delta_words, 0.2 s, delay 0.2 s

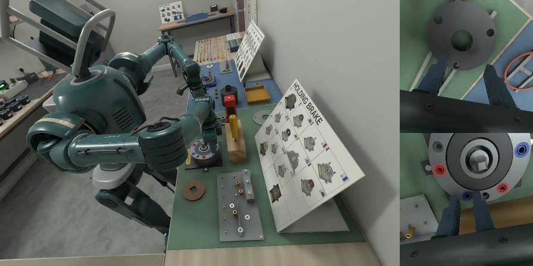R -58 568 562, 1 100 0, 3 0 100, 19. L -108 550 841, 0 100 0, -31 0 95, 53. Base. Camera 637, -13 64 76, 98 20 0

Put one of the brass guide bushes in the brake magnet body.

R right 17 up 8 near 70 tipaway 0 open 2 L right 0
